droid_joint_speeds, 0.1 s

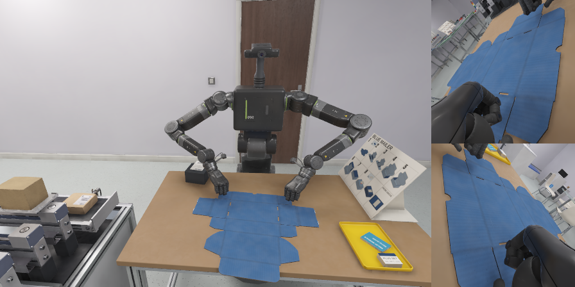R joints 34 57 -65 114 45 -38 13, 386 -161 21, 6 6 -100, 69 72 9, 8, tips 16 17 106, 20 38 69, 6 44 74, -10 40 66, -22 39 60. L joints 64 60 -102 113 39 -24 30, 390 170 20, 6 -6 -100, -67 74 -9, 8, tips 16 -18 107, 20 -37 68, 6 -44 74, -10 -41 66, -21 -39 60. Torso joints 349. Base. Camera 1407 0 727, -91 -17 -37, -17 98 -3

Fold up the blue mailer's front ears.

[-0.04, -0.02, -0.12, -0.28, 0.23, 0.29, -0.41, 0.91, 0.000, 0.000, 0.000, 0.000, 0.000, 0.000, 0.000, 0.000, 0.000, 0.000, 0.000, 0.000, 0.000, 0.000, 0.000, -0.15, -0.09, 0.01, -0.23, -0.01, 0.15, -0.08, 0.92, 0.000, 0.000, 0.000, 0.000, 0.000, 0.000, 0.000, 0.000, 0.000, 0.000, 0.000, 0.000, 0.000, 0.000, 0.000, 0.000, 0.000, 0.000, 0.00]
